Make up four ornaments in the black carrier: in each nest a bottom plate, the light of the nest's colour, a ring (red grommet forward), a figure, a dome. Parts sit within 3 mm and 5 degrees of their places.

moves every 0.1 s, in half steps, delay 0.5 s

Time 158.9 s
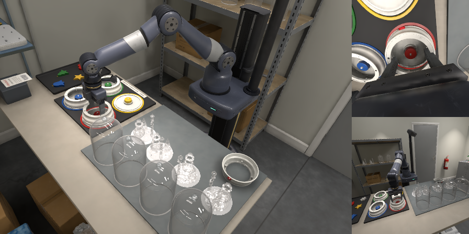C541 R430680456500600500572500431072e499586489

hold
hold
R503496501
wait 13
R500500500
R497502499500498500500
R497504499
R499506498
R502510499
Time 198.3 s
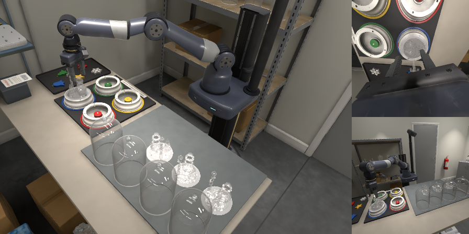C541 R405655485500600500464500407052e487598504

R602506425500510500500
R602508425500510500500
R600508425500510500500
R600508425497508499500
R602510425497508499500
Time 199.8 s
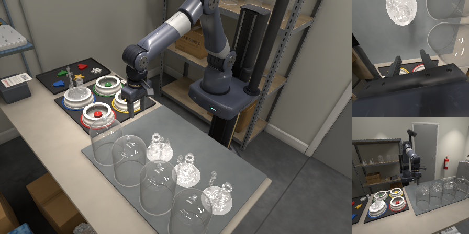C541 R480656428500600500441500419052e532562484

hold
hold
hold
R501498502
hold
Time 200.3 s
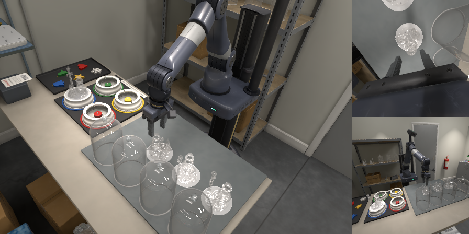C541 R498664414499600500436500423052e538564476

hold
R499498503
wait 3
R499502503
R497506503
R495510504
R495510504500498500500
R497508503
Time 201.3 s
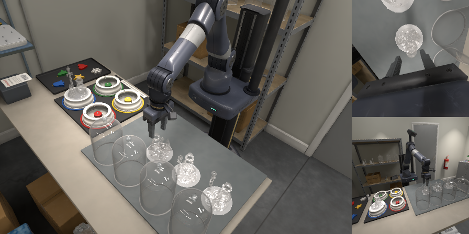C541 R498665414500600500436500423052e538564475

R497508503500498500500
R499510503
R501510502
R501510502
R499510503
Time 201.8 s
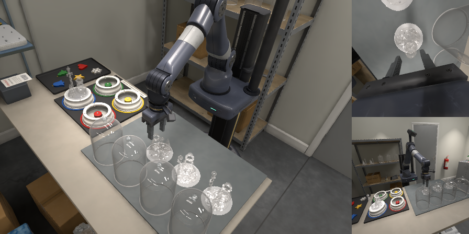C541 R497668414500600500437500422052e537565475

R499510503
R501510502
R501508502
R501508502
R499510503
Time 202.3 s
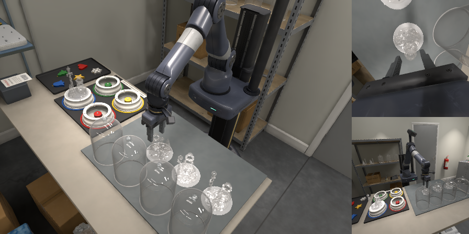C541 R497671414500600500437500422052e536566474

R499510503
R501508502
hold
hold
hold
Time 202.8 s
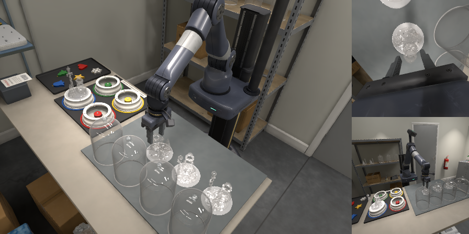C541 R497674414500600500437500422052e535567473

R499498503500500500460
R499498503500500500460
R501498502500500500460
R501498502500500500462
hold
hold
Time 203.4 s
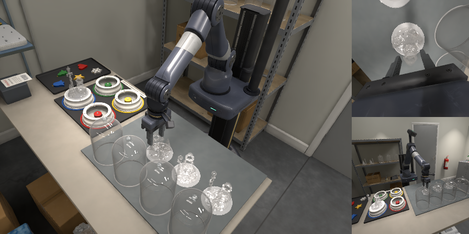C541 R497675414500600500437500422052e535568472

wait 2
R501490502
R500478504498502501500
R493460516498516501500
R482450532500534500500
R465448559499548498500
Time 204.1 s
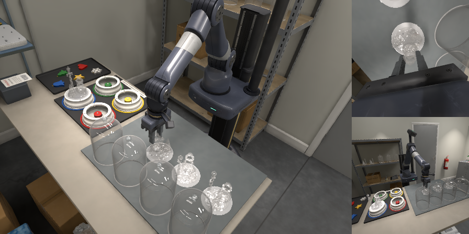C541 R497675414500600500437500422030e535568472

R452456583499558498500
R444466594500564500500
R444476599500564500500
R442482599500564500500
R440484600502566499500
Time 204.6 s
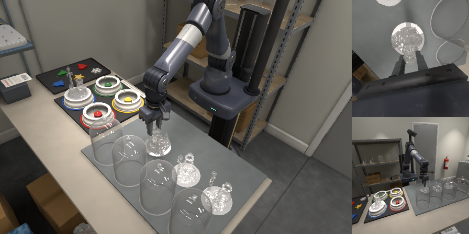C541 R494667419500600500425500434030e536565476

R440488600502566499500
R440490600501564502500
R442492599501562502500
R444492599500564500500
R442492599500564500500
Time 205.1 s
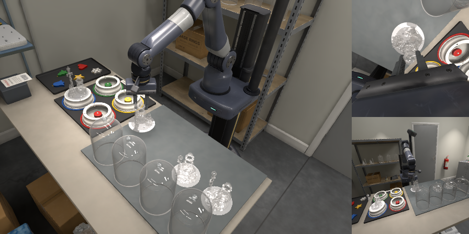C541 R476659447500600500400500495030e532558493

R440490600500564500500
R440492600500566500500
R442496599501564502500
R442498599503564501500
R442500599502564499500
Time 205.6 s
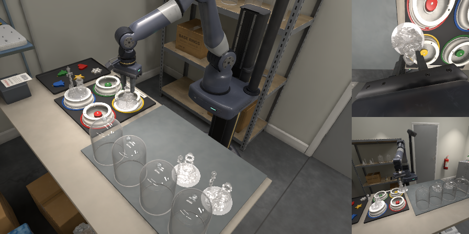C541 R462657471500600499412501548030e528557502

R446508594500560500500
R449514586501556502500
R464520563501546502500
R479524536501530502500
R492516514500514500500
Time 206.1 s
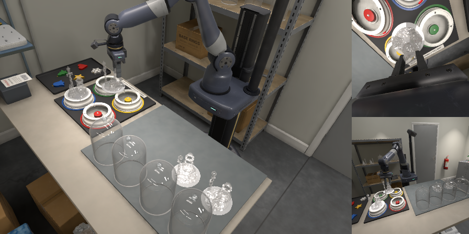C541 R445656498500600500457500590030e520560512

R500504504500504500500
hold
R502498499
hold
hold
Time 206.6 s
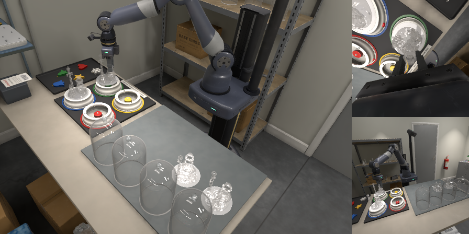C541 R434661515500600500497500600030e510566519

hold
R501500497
hold
R502498499
hold
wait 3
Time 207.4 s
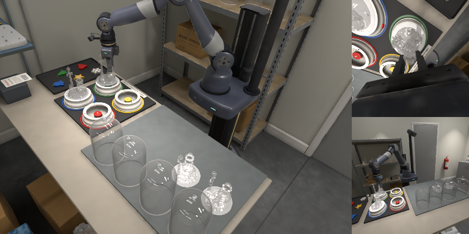C541 R434662515500600500497500600030e510566519

hold
R503500501
R504502500
R505506502
R504508500
R503510501
R502510499
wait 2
R502498499
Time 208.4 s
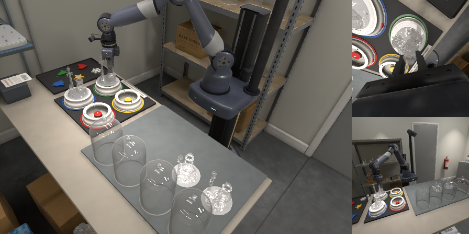C541 R435663515500600500497500600030e510566519

hold
hold
R501498502
R501498502500500500522
hold
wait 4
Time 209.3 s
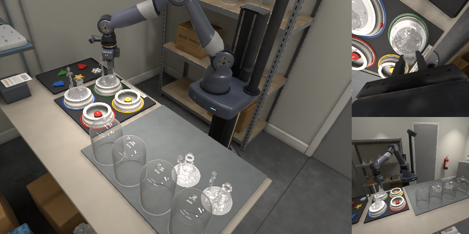C541 R435664515500600500497500600030e509567519

R502496499
R502486499
R502472499
R503458501
R505450496
R517450478500492500500
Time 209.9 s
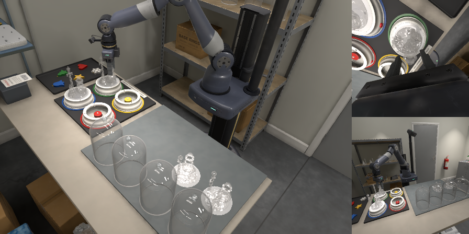C541 R435664515500600500497500600052e509567519

R533460457500484500500
R553474431500478500500
R567486412500474500500
R573494401500472500500
R573498401500472500500
